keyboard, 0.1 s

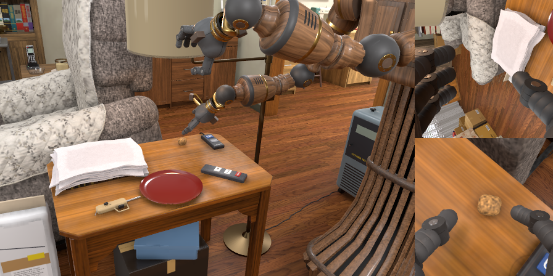R -54 571 1336, -61 74 30, 30 -13 94, 53, tips 0 -36 145, 23 102 130, 0 35 146, -23 103 129. L -32 184 899, -46 56 69, 31 83 -47, 56, tips 0 38 145, 23 -36 147, 0 -36 147, -23 -36 147. Camera 663, 2 42 91, 100 -5 0

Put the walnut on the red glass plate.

-
